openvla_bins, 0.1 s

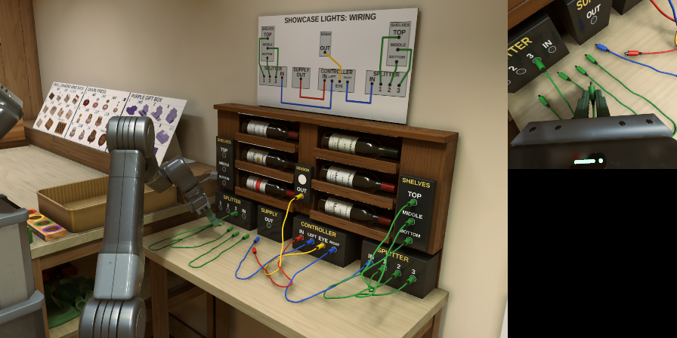R -132 180 1503, 50 80 33, 22 26 -94, 12. Base. Camera 1414, 1 -97 -26

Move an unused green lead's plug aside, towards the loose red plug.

133 136 118 127 147 133 1 128 128 128
